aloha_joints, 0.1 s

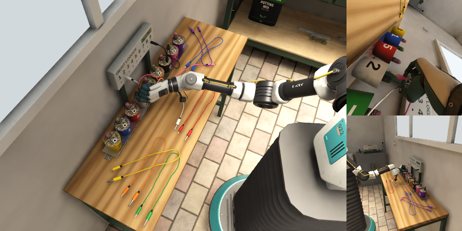R joints 22 22 77 81 -25 -139, 676 -343 131, 93 -34 -15, 36 93 10, 2, tips 18 35 107, 19 57 109, 7 45 62, -10 44 56, -22 42 51. Torso joints 429. Base. Camera 468 318 1064, 4 -50 -86, -100 -7 -1
[0.378, 0.382, 1.347, 1.406, -0.434, -2.433, 0.02, 0.018, 0.035, 0.107, 0.019, 0.057, 0.109, 0.007, 0.045, 0.062, -0.010, 0.044, 0.056, -0.022, 0.042, 0.051, 0.429, 0.000, 0.000, 0.000]

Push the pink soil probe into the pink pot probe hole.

[0.368, 0.379, 1.368, 1.330, -0.444, -2.381, 0.00, 0.018, 0.044, 0.102, 0.020, 0.048, 0.103, 0.007, 0.045, 0.062, -0.010, 0.044, 0.055, -0.022, 0.042, 0.051, 0.429, 0.000, 0.000, 0.000]
